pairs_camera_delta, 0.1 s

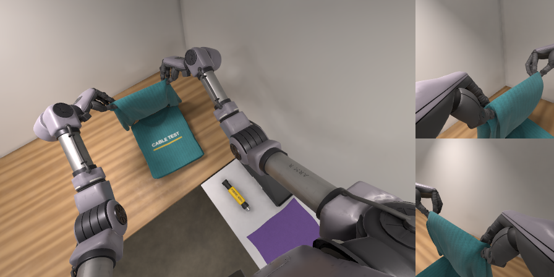R -176 -237 742, -50 50 71, -70 -72 1, 2, tips 7 37 123, 21 51 126, 5 58 126, -11 47 122, -28 48 109. L -370 -137 704, 44 1 90, 20 97 -11, 2, tips 18 -33 125, 21 -51 126, 5 -49 125, -11 -45 121, -28 -48 110. Base. Camera 1736, 0 -36 -93

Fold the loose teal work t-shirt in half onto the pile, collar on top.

R: position x=+1 y=+1 z=+1 rotation rx=+0.5 ry=+0.4 rz=-0.2 grip=-2 thumb thumb_x=+12 thumb_y=+37 thumb_z=-19 index index_x=-2 index_y=-24 index_z=-12 middle middle_x=+0 middle_y=-14 middle_z=-7 ring ring_x=+0 ring_y=+0 ring_z=+0 little little_x=+0 little_y=+0 little_z=+0 | L: position x=+1 y=+1 z=+0 rotation rx=-0.3 ry=-0.8 rz=+0.1 grip=-2 thumb thumb_x=+1 thumb_y=-41 thumb_z=-20 index index_x=-2 index_y=+24 index_z=-12 middle middle_x=+0 middle_y=+12 middle_z=-7 ring ring_x=+1 ring_y=+3 ring_z=-1 little little_x=+0 little_y=-1 little_z=+0 | base forward=+0 left=+0 turn_left=+0.0
